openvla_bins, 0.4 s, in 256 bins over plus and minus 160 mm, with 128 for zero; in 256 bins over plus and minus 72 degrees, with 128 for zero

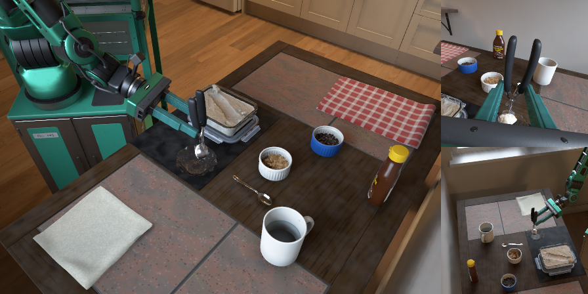R -56 -54 870, 86 51 -3, -42 66 -62, 42. Camera 1506, 0 -71 -71

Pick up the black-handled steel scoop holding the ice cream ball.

127 140 138 127 128 128 72
